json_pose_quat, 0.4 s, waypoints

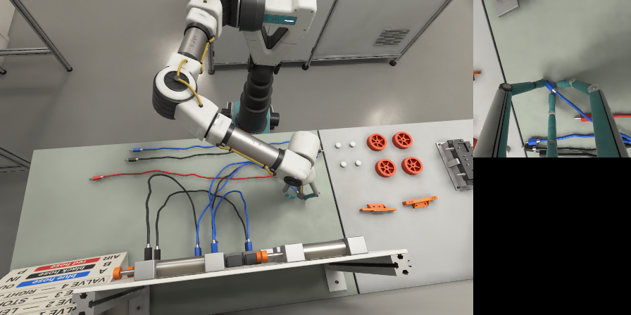R 556 140 16, 16 24 -96, -54 -79 -29, 26, tips 0 -21 200, 16 9 199, -16 9 199. Base. Camera 797 -125 904, -38 3 -93, -6 100 6
{"arm": {"position": [0.556, 0.140, 0.016], "rotation": [0.139, -0.945, 0.292, -0.042], "gripper": 0.026, "thumb": [0.000, -0.021, 0.200], "index": [0.016, 0.009, 0.199], "middle": [-0.016, 0.009, 0.199]}, "base": [0.000, 0.000, 0.000]}

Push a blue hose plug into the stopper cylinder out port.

{"arm": {"position": [0.559, 0.143, 0.007], "rotation": [0.238, -0.926, 0.286, -0.072], "gripper": 0.015, "thumb": [0.000, -0.020, 0.200], "index": [0.010, 0.006, 0.199], "middle": [-0.009, 0.005, 0.199]}}
